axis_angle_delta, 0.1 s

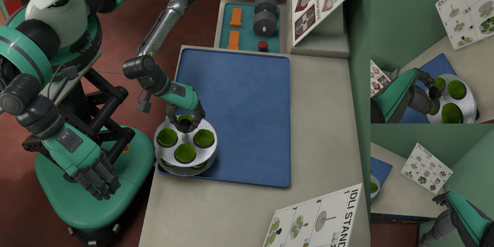R 447 -395 319, 0 0 -100, 99 -10 0, 96, tips 15 -12 123, 21 106 124, 4 106 125, -13 107 122, -28 104 102. L 508 -91 160, 2 -1 -100, -91 -42 -1, 25, tips 15 -27 124, 24 -67 125, 7 -68 125, -10 -43 56, -22 -42 51. Base. Camera 827 -714 1073, -28 54 -79, 90 44 -1

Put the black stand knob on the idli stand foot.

right position: 0.0 0.0 0.0
left position: -0.1 -0.1 -0.5; rotation: 0.90 0.36 0.24 1.3; gripper: 1.0; thumb: 0.1 -1.5 -0.4; index: -0.1 0.8 -0.2; middle: 0.0 0.8 -0.2; ring: 0.0 0.0 0.0; little: 0.0 0.0 0.0
base: 0.0 0.0 0.0
